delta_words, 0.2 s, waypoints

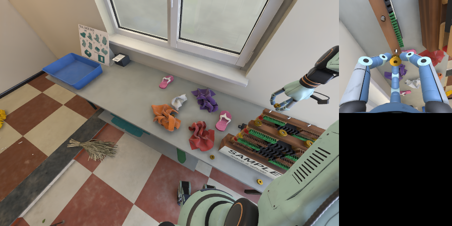R 556 482 361, -1 100 1, -98 0 -20, 23, tips 0 -19 146, 17 10 146, -17 9 146. Base. Camera 774, 0 84 55, 100 0 0

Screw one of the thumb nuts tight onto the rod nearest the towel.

R left 2 down 16 near 1 tipright 1 close 15t500505498i494496497m507496497
